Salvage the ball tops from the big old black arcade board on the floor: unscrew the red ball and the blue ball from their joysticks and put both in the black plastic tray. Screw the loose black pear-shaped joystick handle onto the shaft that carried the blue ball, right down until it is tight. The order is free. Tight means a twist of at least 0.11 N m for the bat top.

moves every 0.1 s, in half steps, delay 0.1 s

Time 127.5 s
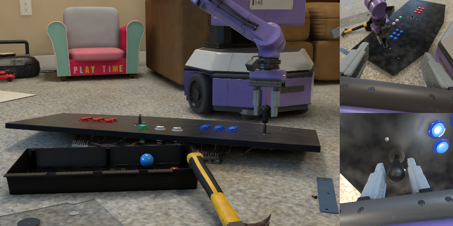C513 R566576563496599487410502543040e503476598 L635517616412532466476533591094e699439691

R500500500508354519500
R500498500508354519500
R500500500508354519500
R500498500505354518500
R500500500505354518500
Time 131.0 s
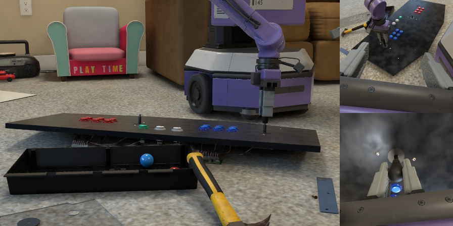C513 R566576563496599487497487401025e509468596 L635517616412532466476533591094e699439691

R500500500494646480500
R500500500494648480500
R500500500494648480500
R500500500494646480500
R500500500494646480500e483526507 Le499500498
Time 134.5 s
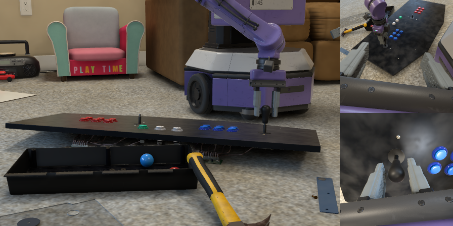C513 R566577563496599487401495490040e505474597 L635517616412532466476533591094e699439691

R498500501506354520500
R500498500508354519500
R500500500508354519500
R500500500508354519500
R502500499505354518500
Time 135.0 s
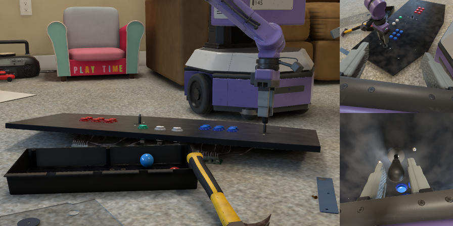C513 R566577563496599488465487407040e508469596 L635517616412532466476533591094e699439691

R500500500505354518500
R500498500505354518500
R500500500506354520500
R500498500506354520500e512488498
R500500500506354520500
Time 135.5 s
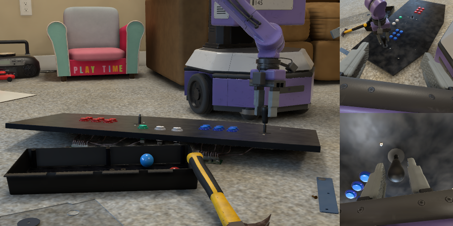C513 R566577563496599487568493427040e511465595 L635517616412532466476533591094e699439691

R500500500506354520500
R500500500506354520500
R500500500506354520500
R500498500506354520500
R500498500508362519460
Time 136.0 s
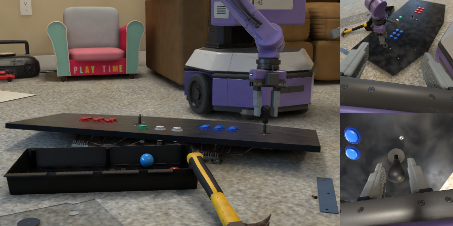C513 R566577563496599487596507527040e515462595 L635517616412532466476533591094e699439691

R500500500505402513500
hold
hold
R500500500500506500500
R500500500497548495500
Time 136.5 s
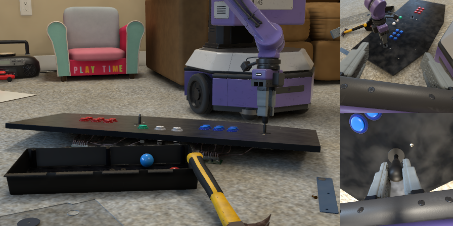C513 R566576563496599487568512573025e516460595 L635517616412532466476533591094e699439691

R500500500496596488500
R500500500493632483500
R499500498494644480500
R500500500494646480500
R500500500494646480500
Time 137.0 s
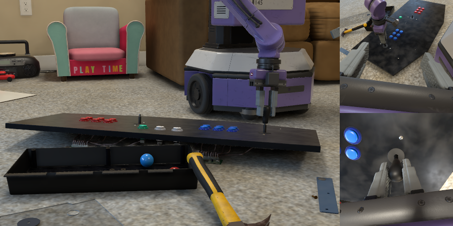C513 R566576563496599487600504505025e515462595 L635517616412532466476533591094e699439691

R500502500495646482500
R500502500495646482500
R500502500494646480500
R498502501494646480500
R500502500494646480500
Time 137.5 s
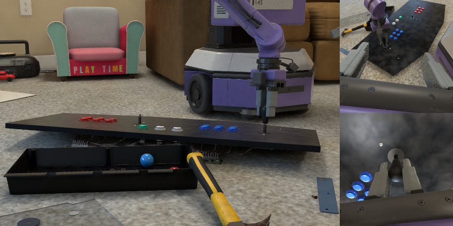C513 R566576563496599487549491414025e512465595 L635517616412532466476533591094e699439691

R500502500494646480500
R500502500494646480500e478524505
R501502502492646481500
R500502500494646480500
R500502500494646480500
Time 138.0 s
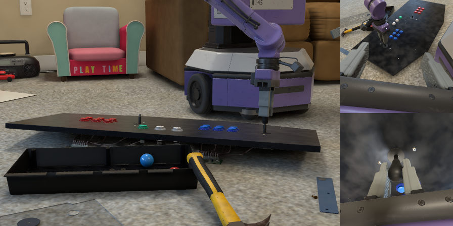C513 R566576563496599487445487418025e508470596 L635517616412532466476533591094e699439691

R500502500494646480500
R500502500494646480500
R500502500494648480500
R500502500494648480500
R502502499492646481500
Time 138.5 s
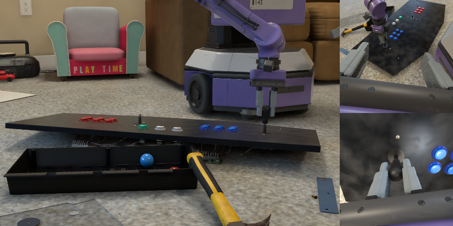C513 R566577563496599488401498513025e504474597 L635517616412532466476533591094e699439691

R502502499492646481500
R502500499492646481500
R500500500494646480500
R500500500494646480500
R500500500494638480500
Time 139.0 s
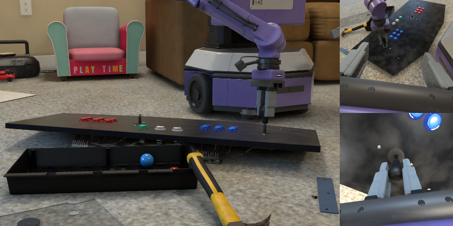C513 R566577563496599487467511594025e502478598 L635517616412532466476533591094e699439691

R500500500495598487500
hold
hold
R500500500500502500500
hold
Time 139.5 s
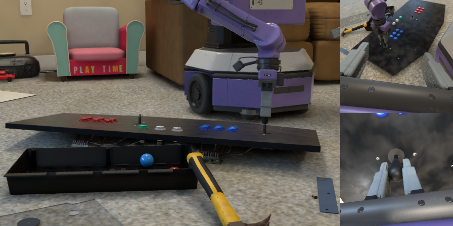C513 R566577563496599487521513597025e501481599 L635517616412532466476533591094e699439691

R500500500500500500515
hold
hold
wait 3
R500500500501492502500
R500500500501452506500
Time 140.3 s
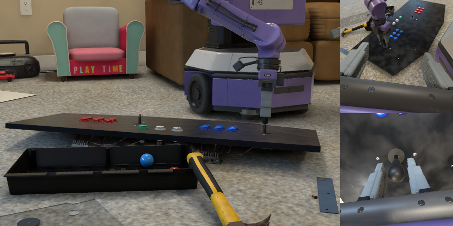C513 R566577563496599487520513597040e501481599 L635517616412532466476533591094e699439691

R500500500502406512500
R502500499505370518500
R500500500506356520500
R499500498506354520500e509484495
R500500500508354519500
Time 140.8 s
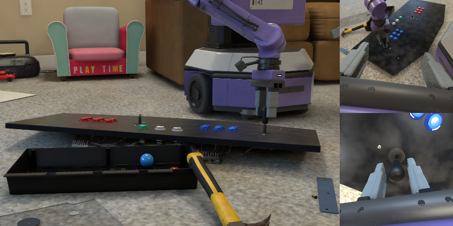C513 R566577563496599487446509584040e502478598 L635517616412532466476533591094e699439691

R500500500508354519500
R500498500506354520500
R500498500505354518500
R500500500505354518500
R500500500508354519500
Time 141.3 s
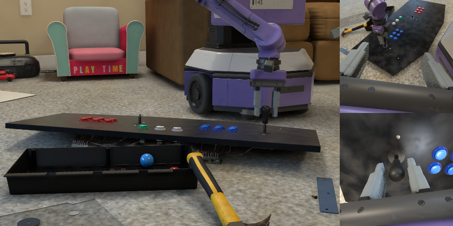C513 R566577563496599487401495490040e505474597 L635517616412532466476533591094e699439691

R500500500506354520500
R500498500506354520500
R500500500506354520500
R500500500508354519500
R502500499508354519500
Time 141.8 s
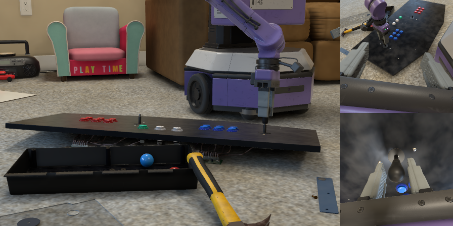C513 R566577563496599487465486407040e508469596 L635517616412532466476533591094e699439691

R500500500508354519500
R500498500506354520500
R500498500505354518500
R500500500505354518500
R500500500508354519500e511490499
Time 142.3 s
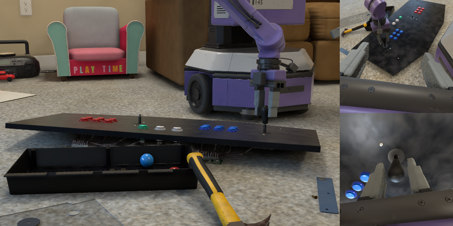C513 R566577563496599487568493427040e512465595 L635517616412532466476533591094e699439691

R498500501506354520500
R500498500506354520500
R500500500506354520500
R500500500506354520500
R499500498508362519460
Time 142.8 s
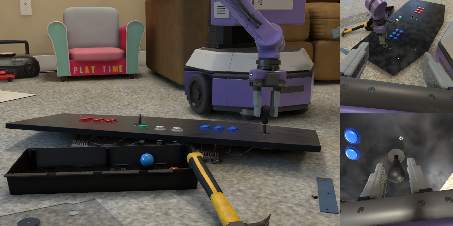C513 R566577563496599487596507527040e515462595 L635517616412532466476533591094e699439691

R500500500505402513500
hold
R500500500501484502500
R500500500500506500500
R500500500497548495500
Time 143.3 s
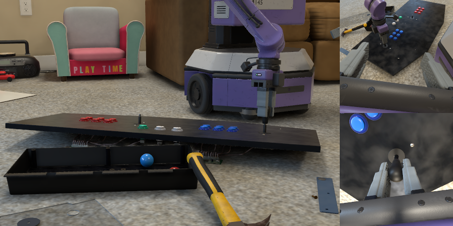C513 R566577563496599487567512573025e517460595 L635517616412532466476533591094e699439691

R500500500495596487500
R500500500493632483500
R500500500494644480500
R500500500494646480500
R500500500494646480500
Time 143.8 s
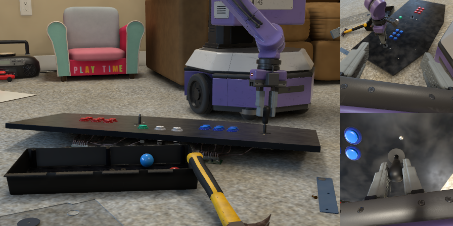C513 R566577563496599487600505504025e515462595 L635517616412532466476533591094e699439691

R500500500494646480500
R500500500494646480500
R500500500494646480500
R500500500494646480500
R500500500492646481500
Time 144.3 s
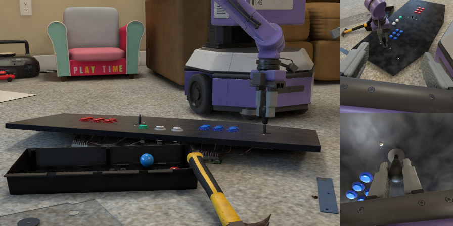C513 R566577563496599488549491413025e511465595 L635517616412532466476533591094e699439691

R500500500492646481500
R500500500492646481500
R500500500494646480500
R500500500494646480500
R500500500494646480500
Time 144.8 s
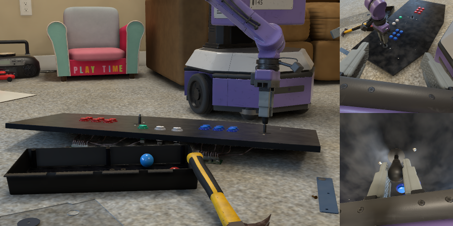C513 R566577563496599487445487418025e508469596 L635517616412532466476533591094e699439691

R500500500494646480500
R500500500494648480500e484526504
R500500500495646482500
R500500500495646482500
R500500500494646480500
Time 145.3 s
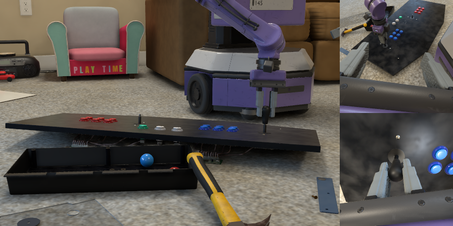C513 R566577563496599487401498513025e505474597 L635517616412532466476533591094e699439691

R500500500492646481500
R500500500495646482500
R500500500495646482500
R500500500494648480500
R500500500493640483500
